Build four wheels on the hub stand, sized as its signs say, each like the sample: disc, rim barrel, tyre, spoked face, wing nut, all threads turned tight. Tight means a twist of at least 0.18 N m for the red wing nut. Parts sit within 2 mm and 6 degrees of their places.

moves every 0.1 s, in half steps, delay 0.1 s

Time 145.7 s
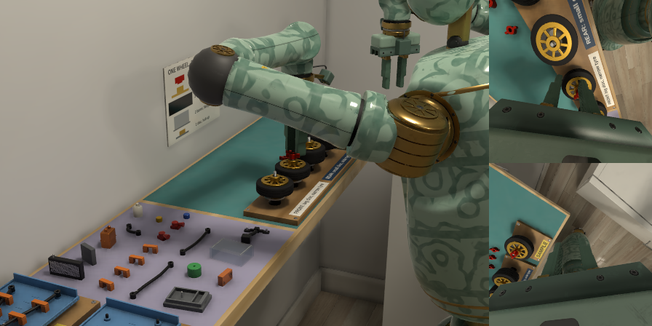C521 R587608662500600500594499535029e657571670 L522619579500600500548500412030e486562515

L479498470500466500500
L471498473500466500500
L468500477498466500500
L469500487498466500500
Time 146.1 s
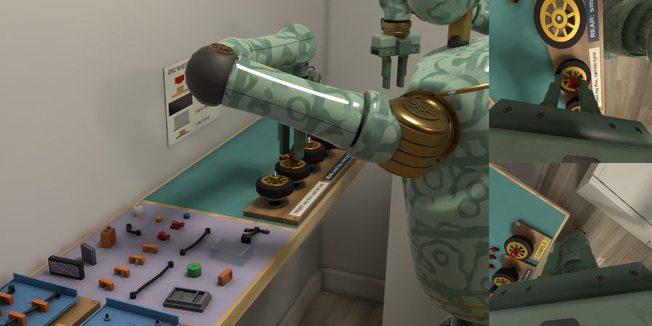C521 R587608662500600500594500535029e657571670 L519619573500600501568500427030e485560508

L474500499500466500500
L477498508500466500500
L481498514500466500500
L492498521500466502500e504494518
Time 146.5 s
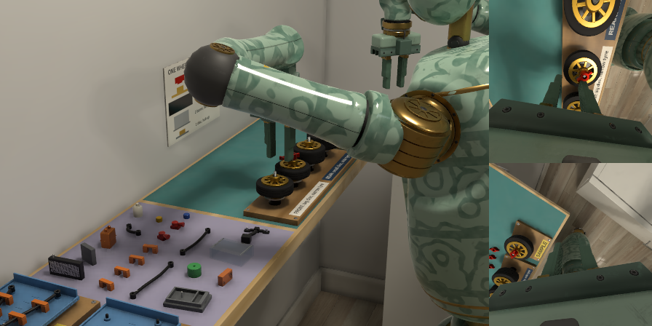C521 R587608662500600500594500535029e657571670 L512619572501600500586499449031e486558505

L502500524500466502500
L511500527500464500500
L516498522500464500500
L519498512500466500500
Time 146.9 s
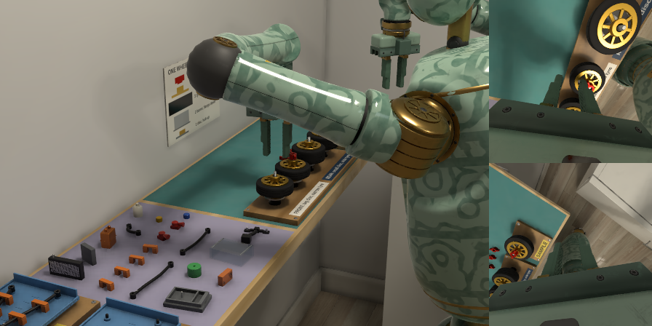C521 R587608662500600500594499535029e657571670 L513620577500600500596500472030e487556510

L522500502500466500500
L523500492500466500500
L524498483502466500500
L519498474502466500500
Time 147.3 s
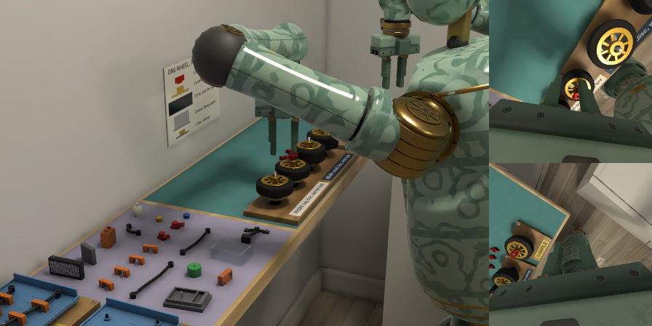C521 R587608662501600500594499535029e657571670 L516620578500600500600500494030e488553511

L512500465500466500500
L508500461500466498500
L502500460500466498500
L493498467500466500500
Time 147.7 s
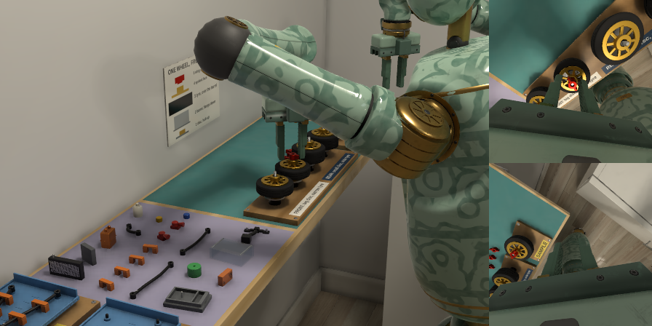C521 R587608662500600500594500535029e657571670 L519620571500600501598500519030e489549506

L487500475498466500500
L482500486498468500500
L479500492498466500500
L476498502500466500500
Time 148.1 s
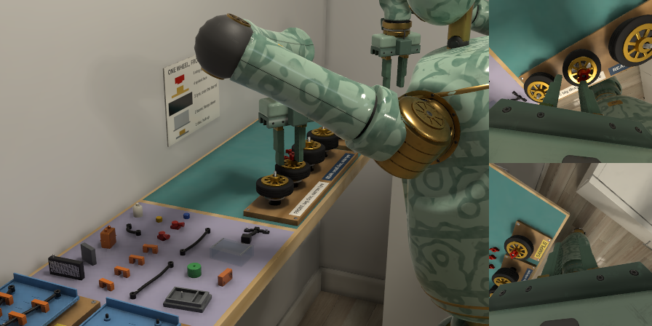C521 R587608662500600500594500535029e657571670 L517620566500600500591500542031e490548500

L479498514500466500500
L480498524500466502500
L489500527500466500500
L500498522500466500500
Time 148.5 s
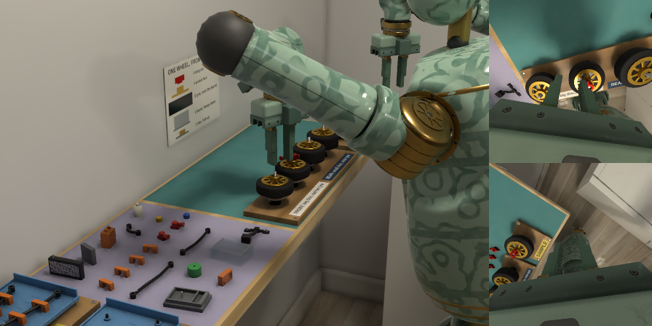C521 R587608662500600500594499535029e657571670 L513620568500600500577500563030e491546501

L512498521502464500500
L522500518500464500500
L527500509500466500500
L532500499500466500500
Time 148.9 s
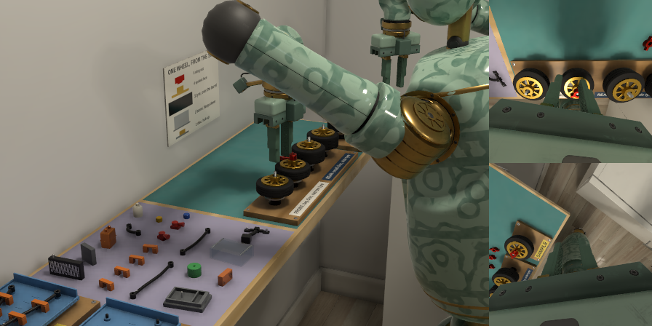C521 R587608662500600500594499535029e657571670 L514620572500600500559500581030e493543506

L533498493502462500500
L526498497500450500500
L515498505500442500500e507492509
L505500506500460500500e497504506
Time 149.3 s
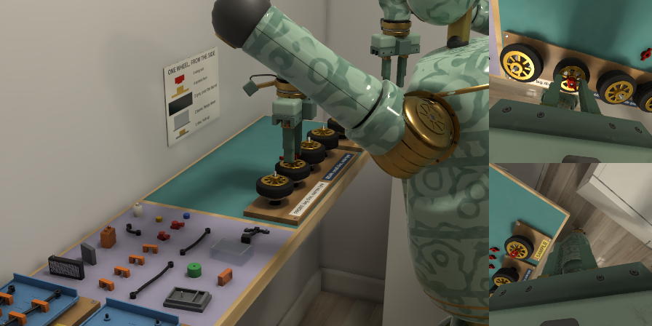C521 R587608662500600500594500535029e657571670 L520620572499600500527500596030e497537509

hold
hold
hold
L500498500500500500478
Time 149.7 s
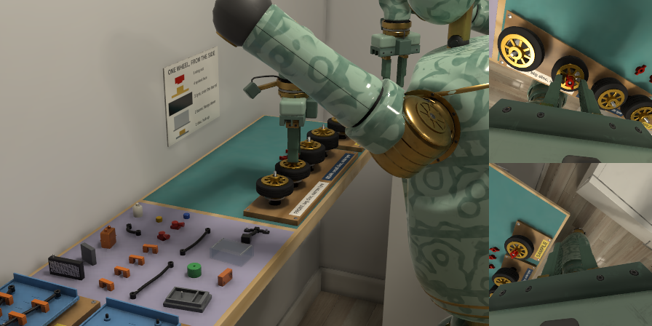C521 R587608662500600500594499535029e657571670 L520620573500600500516500599030e497538509

hold
hold
hold
L502498502502510500500
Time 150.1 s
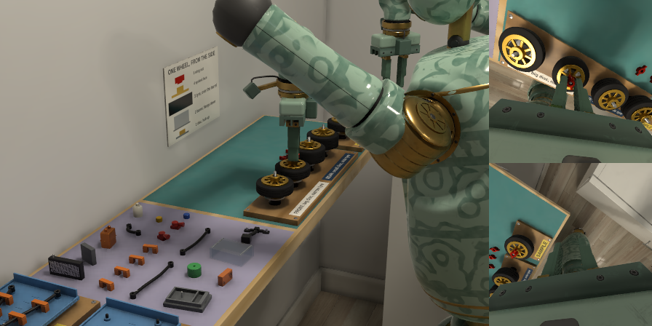C521 R587608662500600500594499535029e657571670 L520620572500600500515500599013e497538509

L502498502502544500500
L500498502500578500500
L500498502500592500500
L500498502502596500500
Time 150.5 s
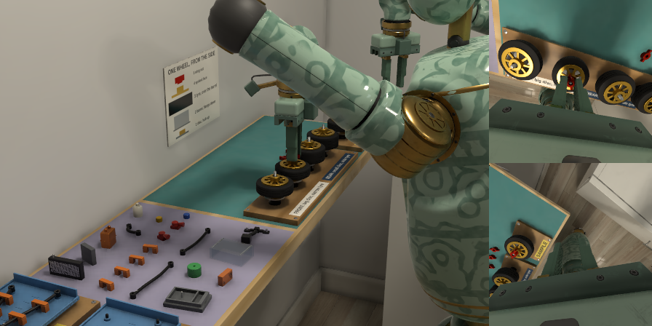C521 R587608662500600500594499535029e657571670 L520620572500600500543501590013e494541509

L500498504502598500500
L500498504502600498500
L500498504502598498500
L500498504502596500500
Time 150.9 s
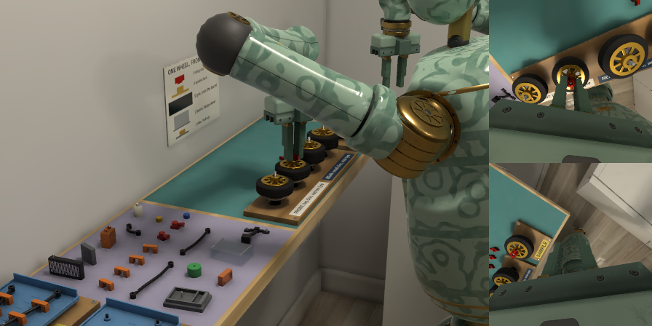C521 R587608662500600500594500535029e657571670 L520620572500600499591500542013e490549508

L500498504502588500500
L500498504502578500504
L500498504502558500500
L502500500500478500500
